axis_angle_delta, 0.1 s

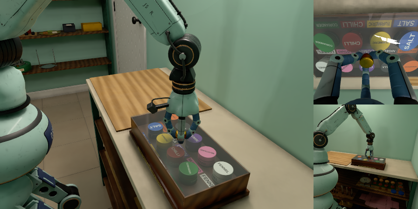R 426 -288 89, 1 -1 -100, 51 86 0, 18, tips 0 -16 143, 16 8 144, -15 8 144. Base. Camera 136 -768 494, 36 81 -47, 91 -40 0

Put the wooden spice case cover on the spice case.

position: -0.1 0.0 -0.1; rotation: -0.26 0.95 0.17 0.1; gripper: 0.0; thumb: 0.0 0.4 -0.2; index: -0.5 -0.3 -0.2; middle: 0.5 -0.3 -0.2
base: 0.0 0.0 0.0
